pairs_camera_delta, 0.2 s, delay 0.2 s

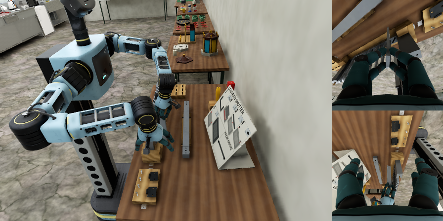R -44 129 768, 10 58 81, -99 0 12, 112, tips 19 -66 131, 19 66 131, -19 66 131, -19 -66 131. L -20 24 1045, -9 71 70, -58 54 -62, 3, tips 19 10 131, 19 -9 132, -19 -9 130, -19 10 131. Base. Camera 892, -8 -81 -59

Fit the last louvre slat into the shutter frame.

R: position x=+0 y=+0 z=+0 | L: position x=-42 y=-1 z=+7 rotation rx=-0.8 ry=+0.3 rz=-0.3 grip=-3 thumb thumb_x=+0 thumb_y=-9 thumb_z=-4 index index_x=+0 index_y=+16 index_z=-7 middle middle_x=+0 middle_y=+12 middle_z=-5 ring ring_x=+0 ring_y=-12 ring_z=-5 | base forward=+0 left=+0 turn_left=+0.0
